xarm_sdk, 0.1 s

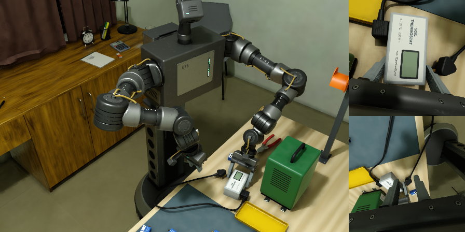R 431 -245 185, -4 29 -96, -99 -15 0, 32. L 495 -43 18, 15 -47 -87, -96 -27 -2, 83. Base. Camera 1116 -875 1187, -62 47 -63, 61 79 0
right.set_servo_cartesian([430.7, -245.2, 184.9, -179.8, 17.1, -81.2])
right.set_gripper_position(248)
left.set_servo_cartesian([495.0, -42.9, 17.6, -178.8, -29.3, -74.9])
left.set_gripper_position(640)
base.move(0.0, 0.0, 0.0)

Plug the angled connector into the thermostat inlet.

right.set_servo_cartesian([430.6, -245.0, 185.1, -179.8, 17.1, -81.2])
left.set_servo_cartesian([494.1, -39.5, 33.8, -178.8, -29.2, -75.1])
base.move(-0.2, 0.0, 0.0)
